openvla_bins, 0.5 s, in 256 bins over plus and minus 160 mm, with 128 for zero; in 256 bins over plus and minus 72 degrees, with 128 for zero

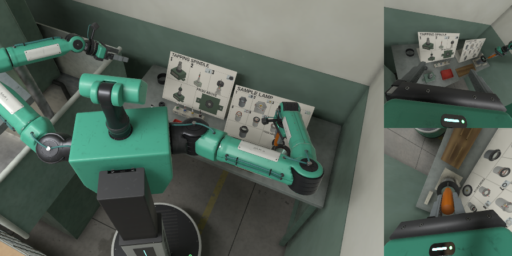R 408 50 1445, 1 60 80, -23 -78 58, 25. L -329 -335 1405, 76 9 64, 53 49 -69, 110. Base. Camera 2283, -1 -59 -81

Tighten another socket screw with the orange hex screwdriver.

129 127 128 128 172 189 0 128 128 128 128 128 128 255 128 128 128
